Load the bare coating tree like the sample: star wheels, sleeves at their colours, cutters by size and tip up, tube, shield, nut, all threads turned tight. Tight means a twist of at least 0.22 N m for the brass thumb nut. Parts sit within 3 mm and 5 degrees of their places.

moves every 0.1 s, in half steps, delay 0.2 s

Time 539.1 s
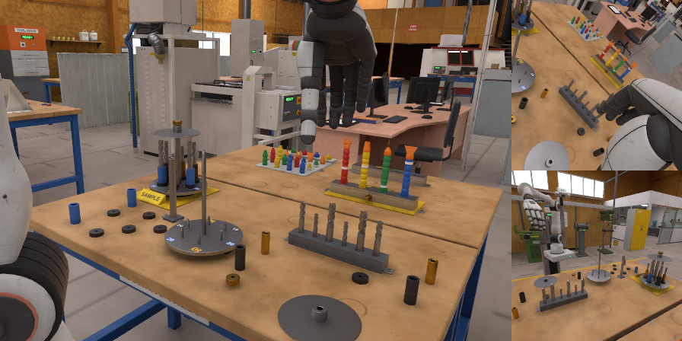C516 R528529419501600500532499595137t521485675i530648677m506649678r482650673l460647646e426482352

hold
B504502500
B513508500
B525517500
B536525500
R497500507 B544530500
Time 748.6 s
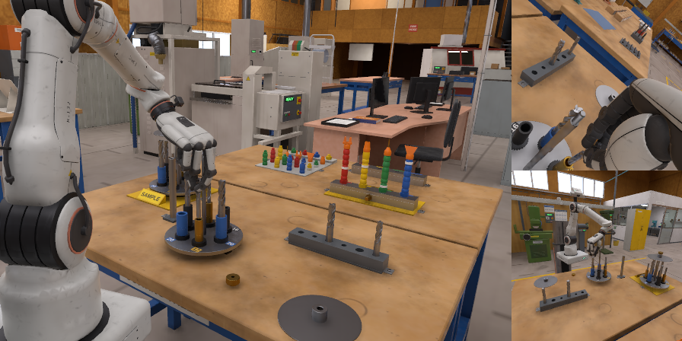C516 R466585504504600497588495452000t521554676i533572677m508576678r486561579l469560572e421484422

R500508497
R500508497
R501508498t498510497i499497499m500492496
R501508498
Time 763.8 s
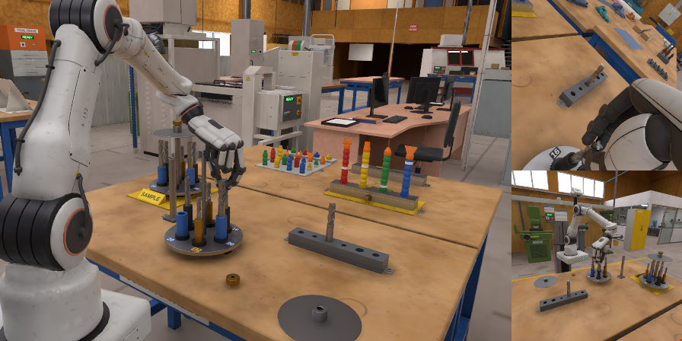C516 R482590527504600498594496467008t522550677i534577678m509582679r485561579l469560572e427491438

R520460491500502500500t500487500i500516500m500512499l500498504
R548460482502504501500i500516500m500512499r500497509l501497508
R577460472502508501500t500495500r500499506l500500505
R594474465500508503500t500499500r500500505l500501504
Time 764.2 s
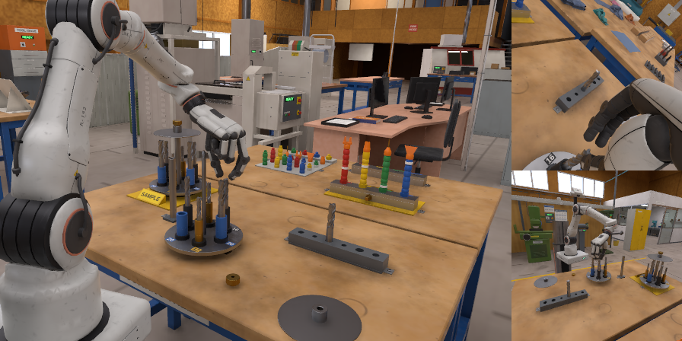C516 R484583527504600498594496467020t521545677i534584678m509587678r485560582l469558575e427490436

R602488466500508503500r500500503l501500502
R604506466502506501500r500500503l501500502
R607520468l501499502
R608528471501502498500r500499502
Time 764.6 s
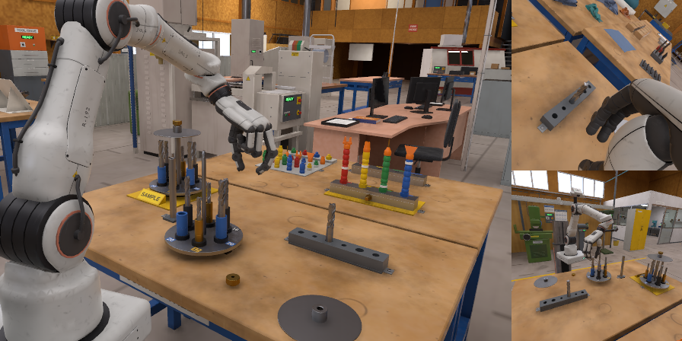C516 R503576520501600499592498462039t521537677i534596678m509597678r485558590l469557581e433490434

R607528475501502498500
R606528480r500499501l501499501
R606530483501500498500
R602536487l501499501
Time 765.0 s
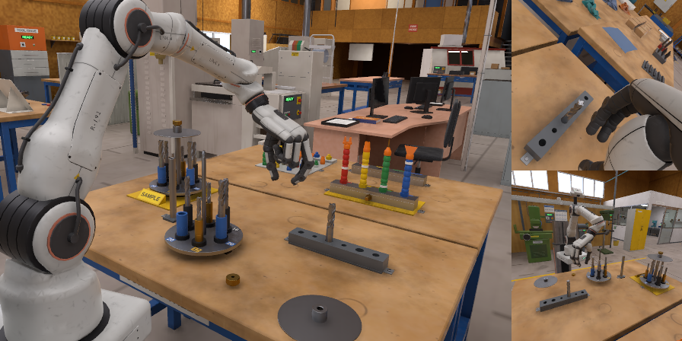C516 R524580515500600499592500460039t521537677i534596678m509597678r486558593l469556583e442493437

R594536491
R574532498
R548524500
R522512502
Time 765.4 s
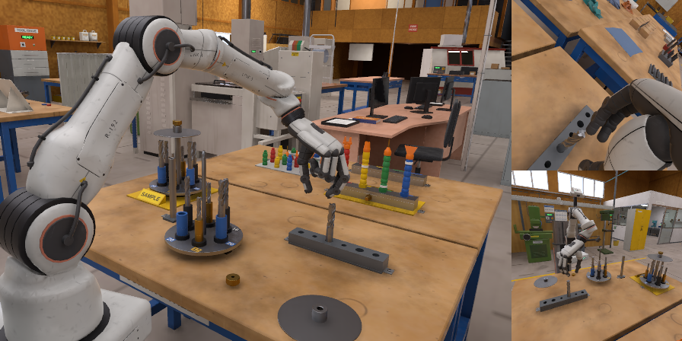C516 R550589511499600499592501460039t521537677i534596678m509597678r486557594l470555584e454501442

hold
R496496502501500498500
hold
hold
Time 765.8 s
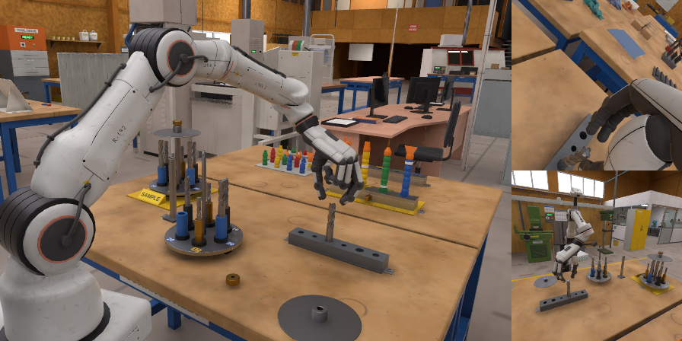C516 R557593511500600500592500460039t521537677i534596678m509597678r486557594l470555584e458504444

hold
hold
R496498499
R496496499
hold
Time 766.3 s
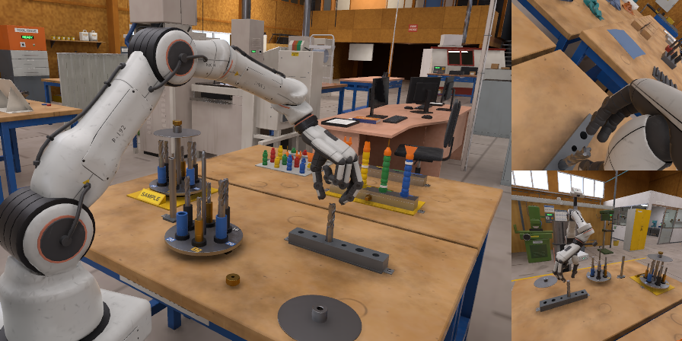C516 R557592512500600500592500460039t521537677i534596678m509597678r486557594l470555584e458504444

hold
hold
R500506497t500503500i499498500m500498500
R500516497t500505500i499495500m500495500
R498528496t500505500
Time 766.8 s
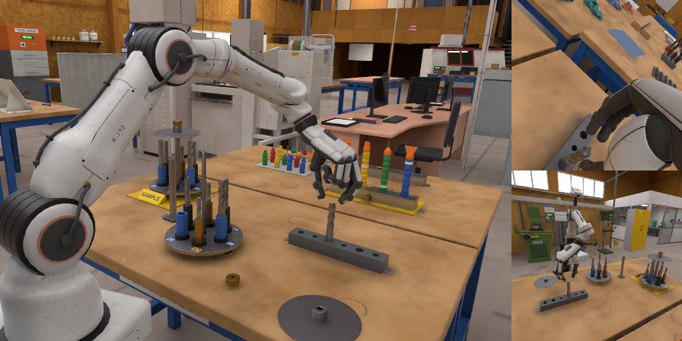C516 R557592512500600500592500460039t521537677i534596678m509597678r486557594l470555584e458504444

R500536497t500505500i500495500m500495500
R498532499t500504500i500495500m500495500
R498522499t500504500i500495500m500495500
Rt500504500i500495500m500495500
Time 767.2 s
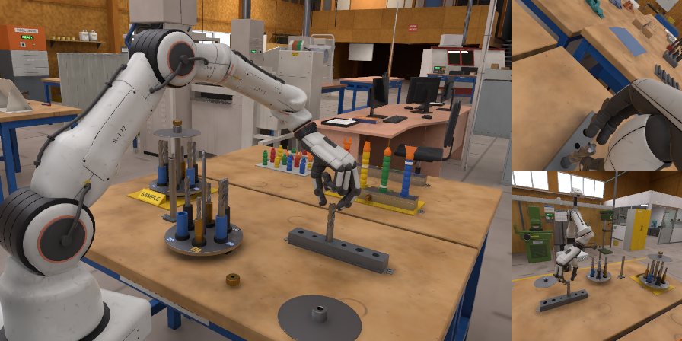C516 R557597512500600500592500460029t521542677i533592678m509592678r486557594l470555584e459505445

Rt500504500i500495500m500495500
Rt500504500i500495500m500495500
R498498499t500505500i500495500m500495500
Rt499500500i500499500m500495500
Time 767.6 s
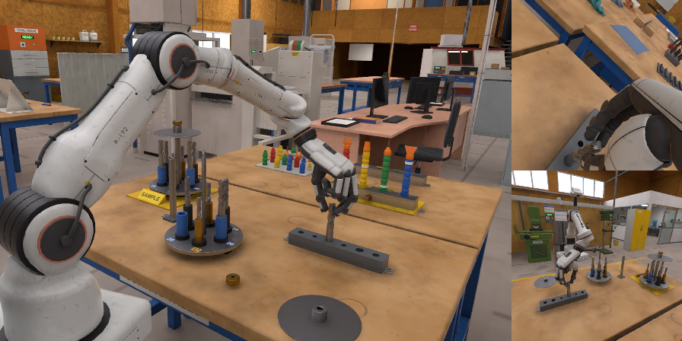C516 R557601512500600500592500460016t522547677i533585678m509585678r486557594l470555584e459506445

Rt500505498i500497499m499498499
Rt501515495i499494497m499495497r500501496l500501497
Rt502519494i499493497m499494496r500500496l501500496
R498494499t501516495i498493497r500500496l501501496
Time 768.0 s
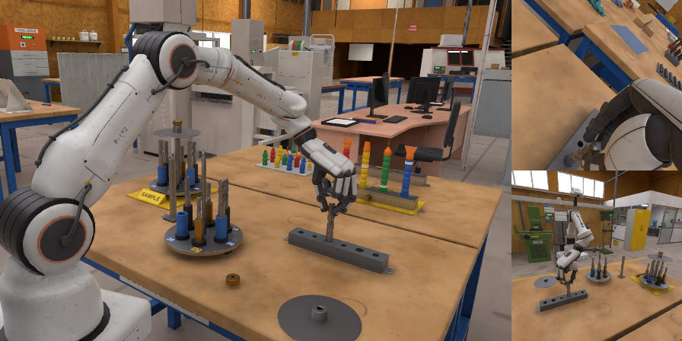C516 R557601512500600500592500460013t521548677i534582678m509581678r486557594l470555584e459506445

R498478499t501516495i498492497m500493497r500500496l501501496
R498460499t501517495i498490497m500492497r500501496
R498444499t502519494i498489497m500491496r500501496l500501497
R497444498t502521493i498488496m499490495r500501496l500501497
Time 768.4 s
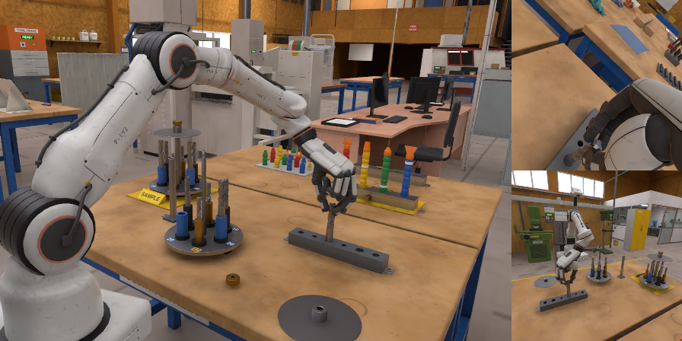C516 R557600512500600500592500460010t522551676i534582678m509581677r486557588l470556579e459506445

R485448493r500501496l500501497
R466452488r500501496l500501497
R437444480l500501497
R416434474r499502498l500501498
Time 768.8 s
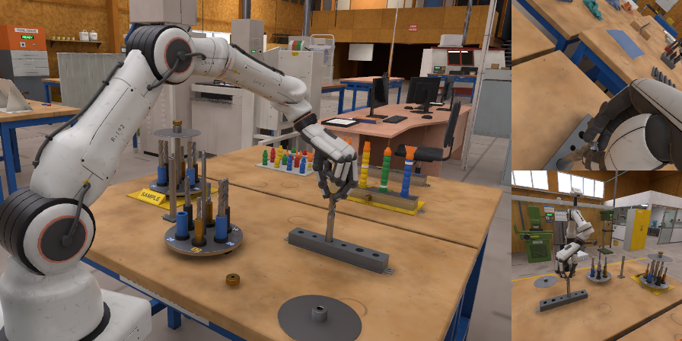C516 R556590511500600500592500460008t522552676i535582678m508580677r486558583l469558575e457503443

R401426470498502499500
R398430470
R396434473i496487496r500502499
R393436476499502502500
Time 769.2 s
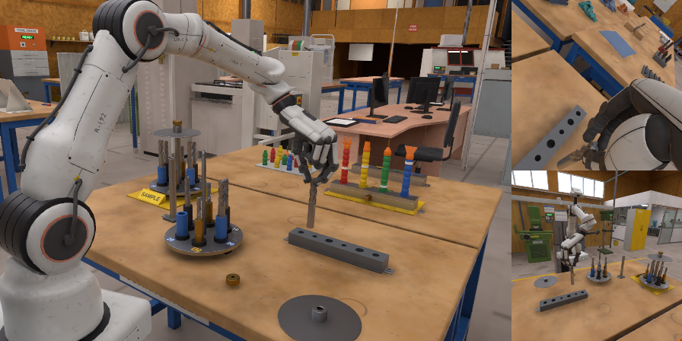C516 R542579507501600501592500460008t522552676i535582678m508580677r486560580l469559573e445492433

R391440479
R390444484497502500500
R391446489
R386450496
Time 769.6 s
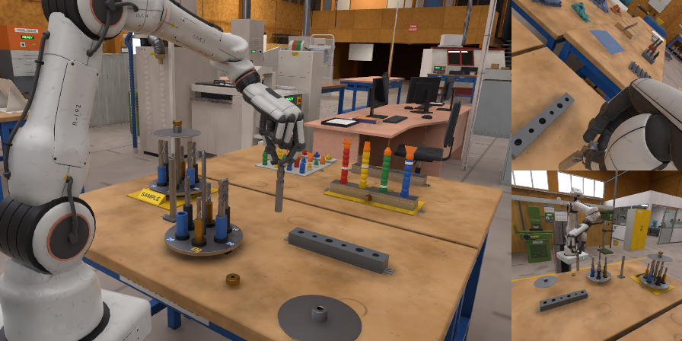C516 R516564501502600501591498458008t522552676i534582679m508580677r486561580l469559572e431485421

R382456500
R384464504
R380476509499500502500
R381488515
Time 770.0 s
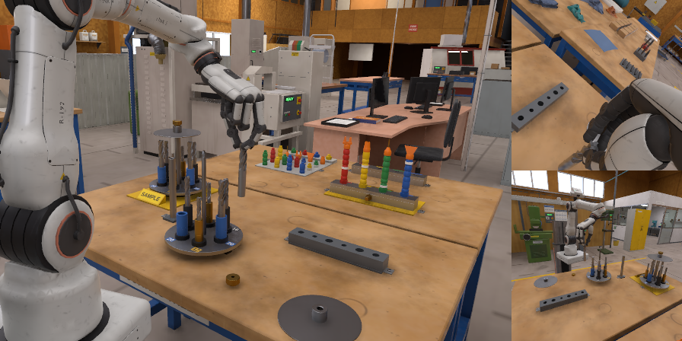C516 R491554500503600500591497458008t522552676i534582679m508580677r486562580l469559572e423482412

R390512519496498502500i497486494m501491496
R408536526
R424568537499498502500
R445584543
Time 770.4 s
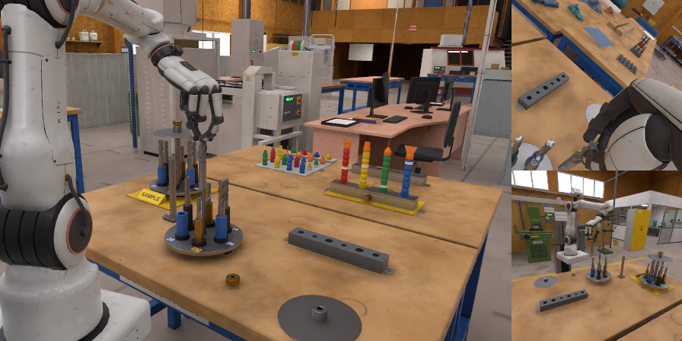C516 R466552503504600499591496458008t522552676i534582679m508580677r486562580l469559572e420482410

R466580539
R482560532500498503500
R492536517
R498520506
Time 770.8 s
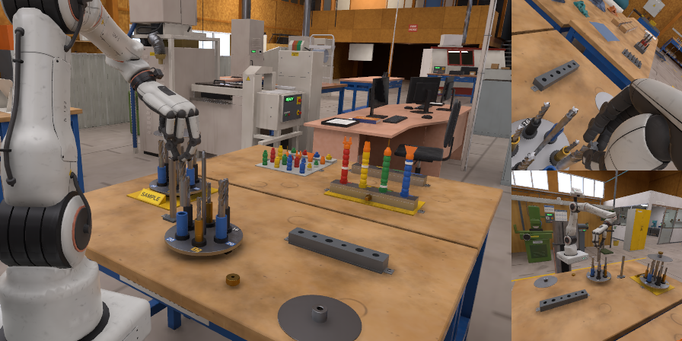C516 R453569512505600498591495459008t522552676i534582678m509581677r486562580l469559572e419484420

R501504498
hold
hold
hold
